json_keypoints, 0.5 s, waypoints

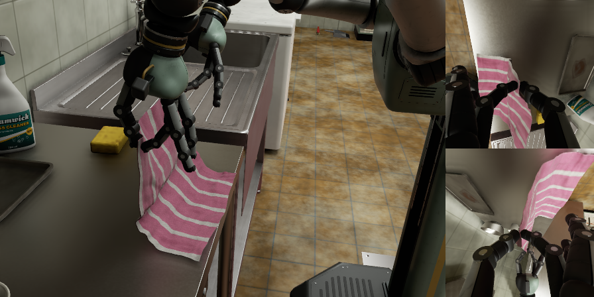R 577 349 217, 27 64 -72, -95 7 -30, 0, tips 0 -9 146, 23 78 145, 0 8 148, -23 77 145. L 583 619 215, 25 0 -97, 97 -7 25, 0, tips 0 7 146, 23 -87 141, 0 -10 148, -23 -78 145. Camera 381 1247 529, 11 -89 -45, -99 -14 4
{"right": {"points": [543.8, 272.7, 303.7, 586.1, 348.6, 220.3, 567.1, 350.0, 214.3], "thumb": [0.0, -8.8, 146.2], "index": [23.0, 77.6, 145.4], "middle": [0.0, 8.3, 147.9], "ring": [-23.0, 77.3, 145.3]}, "left": {"points": [553.7, 619.4, 331.3, 593.1, 618.2, 217.6, 573.8, 619.7, 212.6], "thumb": [0.0, 6.9, 146.1], "index": [23.0, -86.9, 141.4], "middle": [0.0, -10.2, 148.3], "ring": [-23.0, -77.7, 145.2]}}

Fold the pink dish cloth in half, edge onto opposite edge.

{"right": {"points": [585.3, 269.9, 259.7, 636.7, 345.6, 181.3, 618.4, 347.0, 173.3], "thumb": [0.0, 5.5, 138.9], "index": [23.0, 77.5, 145.5], "middle": [0.0, -12.7, 137.5], "ring": [-23.0, 78.0, 145.6]}, "left": {"points": [586.0, 618.0, 284.9, 643.6, 615.3, 179.1, 625.3, 616.6, 171.0], "thumb": [0.0, -7.4, 138.9], "index": [23.0, -89.0, 139.9], "middle": [0.0, 12.1, 137.6], "ring": [-23.0, -77.1, 145.2]}}
